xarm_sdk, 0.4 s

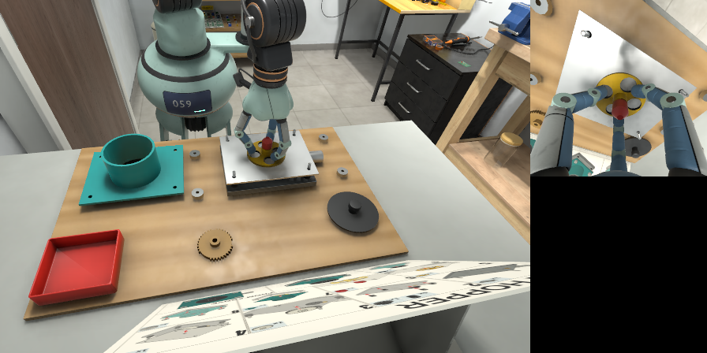R 435 186 70, 1 -1 -100, -5 100 -1, 42, tips 0 -27 147, 26 14 147, -26 15 147. Base. Camera 915 94 470, -69 14 -71, 15 99 5
arm.set_servo_cartesian([434.7, 185.9, 69.6, -179.6, 0.3, -177.3])
arm.set_gripper_position(252)
arm.move_thumb(0.0, -27.3, 146.9)
arm.move_index(26.0, 14.4, 147.1)
arm.move_middle(-26.1, 15.0, 147.3)
base.move(0.0, 0.0, 0.0)

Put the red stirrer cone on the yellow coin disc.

arm.set_servo_cartesian([434.8, 186.6, 70.4, -179.5, 0.3, -177.3])
arm.set_gripper_position(199)
arm.move_thumb(0.0, -25.9, 146.9)
arm.move_index(20.3, 13.7, 147.0)
arm.move_middle(-21.3, 12.2, 146.7)
